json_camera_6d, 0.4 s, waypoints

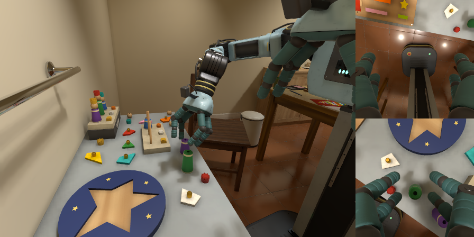R 24 55 501, -35 94 0, -74 -28 61, 42, tips 19 -29 131, 19 29 131, -19 29 131, -19 -29 131. L 188 -25 248, -2 92 39, -39 -37 84, 112, tips 19 66 131, 19 -66 131, -19 -66 131, -19 66 131. Base. Camera 368, 2 -92 -39
{"right": {"position": [0.024, 0.055, 0.501], "rotation": [-0.570, -0.213, -0.794, -0.744, -0.276, 0.608], "gripper": 0.042, "thumb": [0.019, -0.029, 0.131], "index": [0.019, 0.029, 0.131], "middle": [-0.019, 0.029, 0.131], "ring": [-0.019, -0.029, 0.131]}, "left": {"position": [0.188, -0.025, 0.248], "rotation": [-0.920, 0.141, -0.367, -0.393, -0.366, 0.844], "gripper": 0.112, "thumb": [0.019, 0.066, 0.131], "index": [0.019, -0.066, 0.131], "middle": [-0.019, -0.066, 0.131], "ring": [-0.019, 0.066, 0.131]}, "base": [0.000, 0.000, 0.000]}

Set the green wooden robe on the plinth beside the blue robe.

{"right": {"position": [0.023, 0.097, 0.520], "rotation": [-0.570, -0.213, -0.794, -0.744, -0.276, 0.608], "gripper": 0.042, "thumb": [0.019, -0.029, 0.131], "index": [0.019, 0.029, 0.131], "middle": [-0.019, 0.030, 0.132], "ring": [-0.019, -0.030, 0.131]}, "left": {"position": [0.188, -0.024, 0.248], "rotation": [-0.920, 0.141, -0.367, -0.393, -0.365, 0.844], "gripper": 0.112, "thumb": [0.019, 0.066, 0.131], "index": [0.019, -0.066, 0.131], "middle": [-0.019, -0.066, 0.131], "ring": [-0.019, 0.066, 0.131]}, "base": [0.000, 0.000, 0.000]}
